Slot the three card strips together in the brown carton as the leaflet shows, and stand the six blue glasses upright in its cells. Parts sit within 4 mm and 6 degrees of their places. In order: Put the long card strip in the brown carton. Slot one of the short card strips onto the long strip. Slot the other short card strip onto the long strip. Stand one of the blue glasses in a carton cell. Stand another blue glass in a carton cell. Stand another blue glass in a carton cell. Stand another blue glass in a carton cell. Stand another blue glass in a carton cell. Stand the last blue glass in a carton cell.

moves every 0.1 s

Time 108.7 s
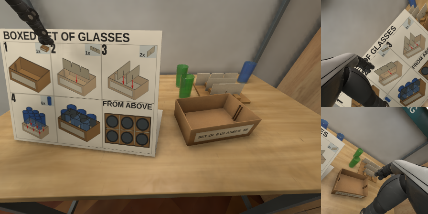C538 R533489278500600500527500596096t515488623i521606624m504606625e586480236 L439511302500600500473500404096t515512623i521394624m504394625e382515273

hold
R500499500 L500499500
R500496499e499496498 L500495499e500496499
R499491498e499492497 L500491498e500491498
R499487497e499488497 L499487498e499488497
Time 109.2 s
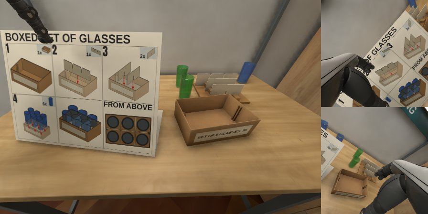C538 R534488278500600500527500596096t515488623i521606624m504606625e585480236 L439511303500600500473500404096t515512623i521394624m504394625e383515273

R500484499501500500500e499485497 L499484499501500500500e499485497
R500480500e498482496 L500481500e500481497
R500477499e496480496 L500477499e501478497
R499474499e494479496 L500474499e503477498
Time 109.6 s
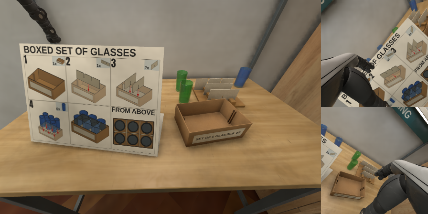C538 R535488282500600501527499596096t515488623i521606624m504606625e586481239 L440511307500600501473501404096t515512623i521394624m504394625e384516277

R500474499e494480496 L500474499e503477499
R500476500e495481496 L500476500e503479499
R500480500e497482496 L500480500e501481498
R500482500e498482496 L500481500e500482497
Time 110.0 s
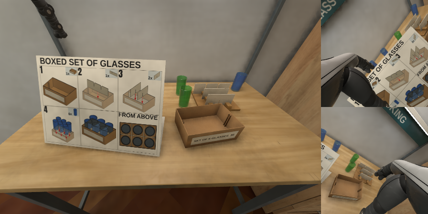C538 R536487287500600501527499596096t515488623i521606624m504606625e585482242 L441510312500600501473500404096t515512623i521394624m504394625e387516281

R500480500e497482496 L500480500e501481497
R500480500e497482497 L500480500e501481498
R500481500e498481496 L500481500e500482497
R500480500e497481496 L500480500e500481497
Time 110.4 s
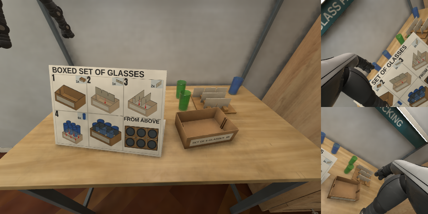C538 R537488291500600501527499596096t515488623i521606624m504606625e585483245 L442510316500600501473501404096t515512623i521394624m504394625e389516284

R500480500e497481496 L500480500e501481497
R500481500e497481496 L500481500e501481497
R500481500e498482496 L500481500e501481497
R500481500e497482497 L500481500e501481498
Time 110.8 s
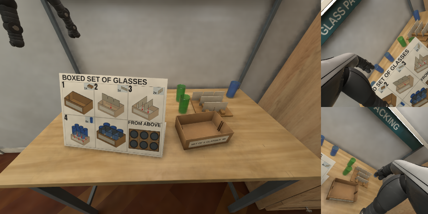C538 R538488295500600501527499596096t515488623i521606624m504606625e585484247 L444510320500600501473500404096t515512623i521394624m504394625e390517287

R500481501e497482497 L500481500e501481498
R500481501e497481496 L500481501e501481498
R500481500e498481496 L500481501e501481498
R500479500e497481497 L500479500e501480498
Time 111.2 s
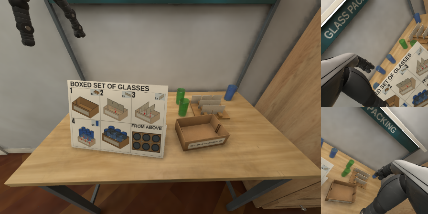C538 R539488299500600501527499596096t515488623i521606624m504606625e585484249 L445511324500600501473500404096t515512623i521394624m504394625e392517290

R500480500e497481497 L500479500e501480498
R500481501e498481497 L500481500e501482498
R501480501e498481497 L500481500e501481498
R500480501e497480497 L500480501e502480498
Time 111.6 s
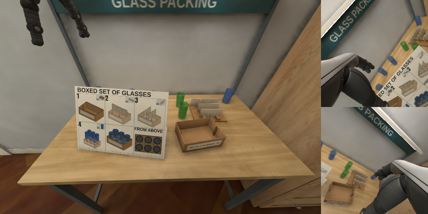C538 R541489303500600501527499596096t515488623i521606624m504606625e585485252 L446511328500600501473500404096t515512623i521394624m504394625e393518292

R500480500e497480497 L500480501e502480499
R500480500e498480497 L500480500e502481498
R500480501e497480497 L500480501e502480498
R500480501e497481497 L501480501e502480499
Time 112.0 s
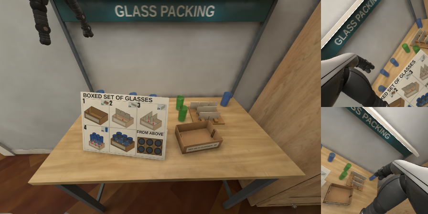C538 R541489306500600501527499596096t515488623i521606624m504606625e584486253 L446511331500600501473501404096t515512623i521394624m504394625e395519295

R501480501e497481498 L501480500e502481499
R501481501e498481498 L500480500e501481498
R500481500e498481498 L500482501e501481498
R500481500e498481499 L500482501e501481499
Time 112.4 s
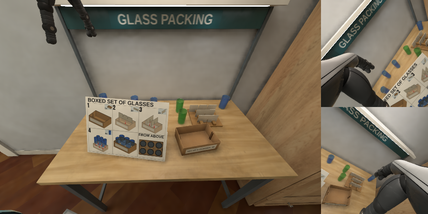C538 R542489309500600501527499596096t515488623i521606624m504606625e584486255 L447512334500600501473501404096t515512623i521394624m504394625e396519297

R501483501499500500500e500482499 L500483501499500500500e500482498
R501487501e502483499 L500486501e498483497
R500491501e502488500 L500490501e499488498
R500494501e500494500 L500494500e500494500
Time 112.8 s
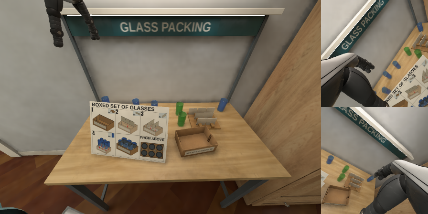C538 R543492312500600500527500596096t515488623i521606624m504606625e585488257 L448514336500600500473500404096t515512623i521394624m504394625e397520298

hold
hold
hold
L500499500
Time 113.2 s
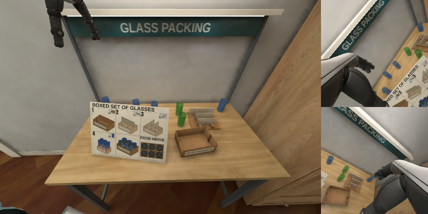C538 R543491312500600500527500596096t515488623i521606624m504606625e585488257 L448514336500600500473500404096t515512623i521394624m504394625e397520298

hold
B500499501
B501495506
B503489515
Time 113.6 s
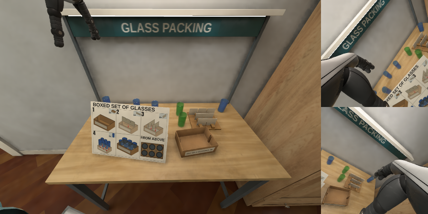C538 R543491312500600500527500596096t515488623i521606624m504606625e585488256 L448514337500600500473500404096t515512623i521394624m504394625e397520299

B506481525
B509473534
B511466543
B513461551
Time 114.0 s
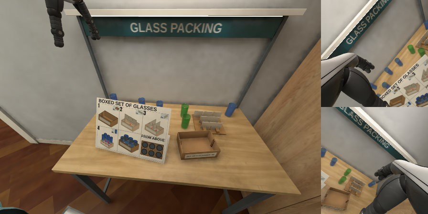C538 R543491312500600500527500596096t515488623i521606624m504606625e583488255 L448514337500600500473500404096t515512623i521394624m504394625e396520301

R501500500 B515455559
B517451565
B518447569
B519444573
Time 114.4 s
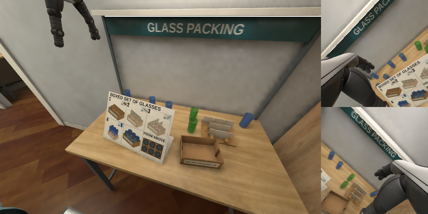C538 R543491312500600500527500596096t515488623i521606624m504606625e582488255 L448514337500600500473500404096t515512623i521394624m504394625e396520302

B520442576
B521442577
B521442577
B521442576
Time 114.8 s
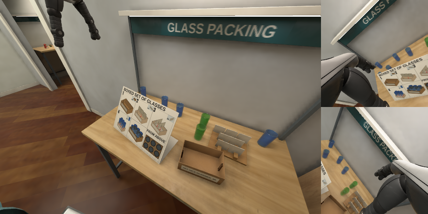C538 R543491312500600500527500596096t515488623i521606624m504606625e582488254 L448514337500600500473500404096t515512623i521394624m504394625e396520302

B520444574
B519447570
B517451565
B515455559
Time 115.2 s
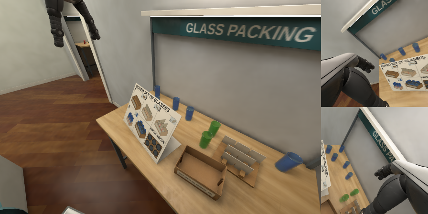C538 R543491312500600500527500596096t515488623i521606624m504606625e583488255 L448514337500600500473500404096t515512623i521394624m504394625e396520301

B513461552
B511467544
B508473535
B506480526
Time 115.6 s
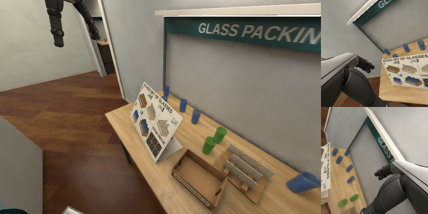C538 R543491312500600500527500596096t515488623i521606624m504606625e584488256 L448514337500600500473500404096t515512623i521394624m504394625e396520299

B504487517
hold
hold
hold
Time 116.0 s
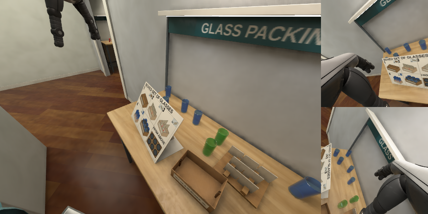C538 R543491312500600500527500596096t515488623i521606624m504606625e585488257 L448514337500600500473500404096t515512623i521394624m504394625e397520298

hold
hold
R507512501500501500500t500502501i500498501m500498500e511501495
R512524501500503500500t500507501i500493501m500492500e522503489
